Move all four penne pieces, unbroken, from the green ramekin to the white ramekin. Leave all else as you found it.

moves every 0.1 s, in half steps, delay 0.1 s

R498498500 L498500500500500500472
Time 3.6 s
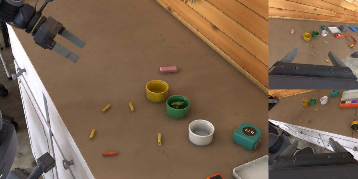C537 R458682406529566569579524444110e375602371 L459672524582555484496478403110e350603501

L512502495502496500500
L531506488502492502500
L557510477504486504500
L578514468506480506500
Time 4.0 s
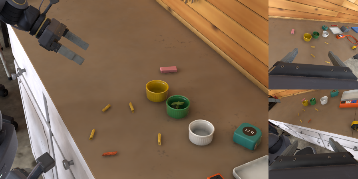C537 R458682406529566569579524444110e375602371 L464673522582556488501479402102e352602503

L582516466508478504500
R500500500 L571514470506480502500
L563512475504482502500
L565512475506482502500e592482495
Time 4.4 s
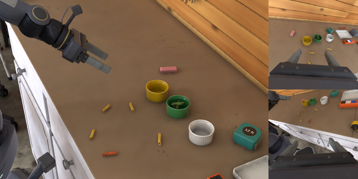C537 R459682406529566569579524444110e375602371 L481677515580559504516484403082e368597509

L565514477506482502500e593492527
L565516477504482504500e602506579
L567518477504482504500
L571520476506482504500e643554627
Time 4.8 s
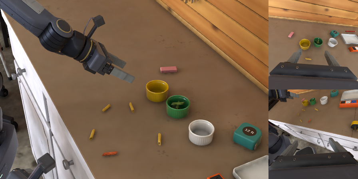C537 R459682406529566569579524444110e375602371 L495681510577561517530489405082e389595516

L575524478506480504500e653570594
L581534478506476504500e663580552
L581542484508476504500
L578552492508476506500
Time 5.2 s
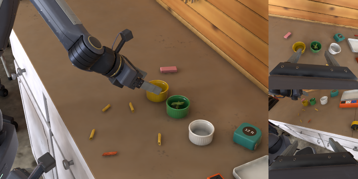C537 R459682406529566569579524444110e375602371 L510686505572563529542493410082e421608536

L560548503508480504500
L534534506506486502500
L514518507
hold
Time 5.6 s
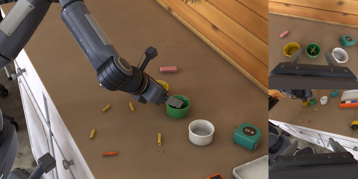C537 R459682406529566569579524444110e375602371 L524696504564563543556500417082e443622534

hold
L498498502
hold
L502502502
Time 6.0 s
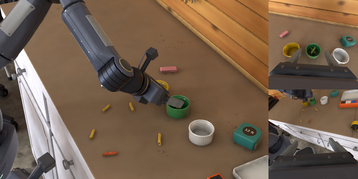C537 R459682406529566569579524444110e375602371 L524697505565563543556500417082e444623534

L508514506
L515528511500498500500
L523540519
L525544519
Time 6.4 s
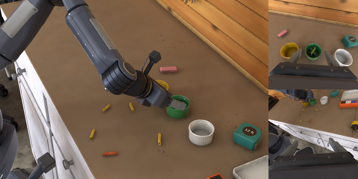C537 R459682406529566569579524444110e375602371 L527701507564563544556500417082e446625534

L519536515
L513526511
L508514506
L504506504
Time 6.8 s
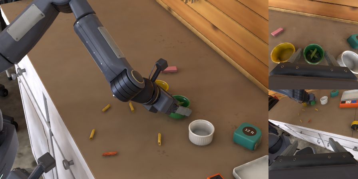C537 R459682406529566569579524444110e375602371 L531709510564563544556500417082e450630535

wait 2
L496498500500500500460
L498498500500500500460
L498498500500500500460
hold
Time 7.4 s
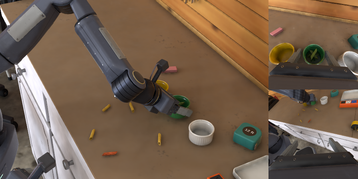C537 R459682406529566569579524444110e375602371 L532709510564563544556500417082e450631535

hold
L498498498500500498490
L498498498500500498490
L498498500500500500490
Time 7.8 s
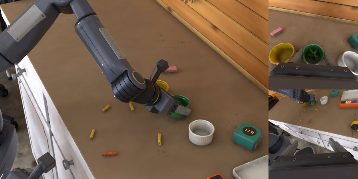C537 R459682406529566569579524444110e375602371 L532709510564563544556500417069e450631535

L498498500
hold
hold
hold
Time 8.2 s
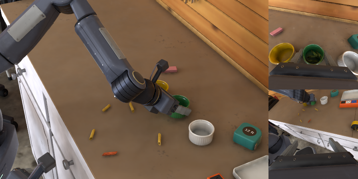C537 R459682406529566569579524444110e375602371 L532709510564563544556500417069e450631535

hold
hold
hold
L496496500
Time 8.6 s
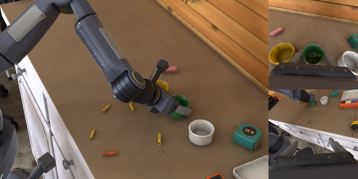C537 R459682406529566569579524444110e375602371 L532709510564563544556500417069e450631535

hold
hold
hold
L498480500
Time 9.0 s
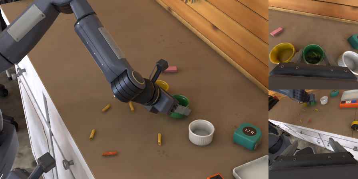C537 R459682406529566569579524444110e375602371 L531709510564563544556500417069e450631535

L498464498498500502500e488488505
L499464486490496508500
L505472472481492515500
R498500500 L508476458473490519500
